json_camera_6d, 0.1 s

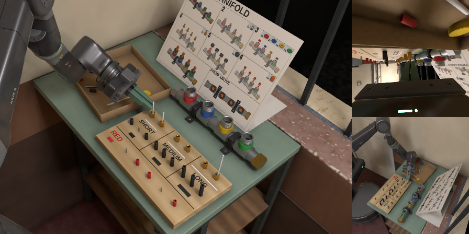R -75 -34 1124, 76 65 6, 47 -61 64, 3. Base. Camera 855, 7 -69 -72
{"arm": {"position": [-0.075, -0.034, 1.124], "rotation": [-0.449, 0.459, 0.767, 0.469, -0.609, 0.639], "gripper": 0.003}, "base": [0.000, 0.000, 0.000]}

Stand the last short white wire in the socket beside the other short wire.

{"arm": {"position": [-0.076, -0.030, 1.128], "rotation": [-0.450, 0.458, 0.767, 0.469, -0.610, 0.639], "gripper": 0.015}, "base": [0.000, 0.000, 0.000]}
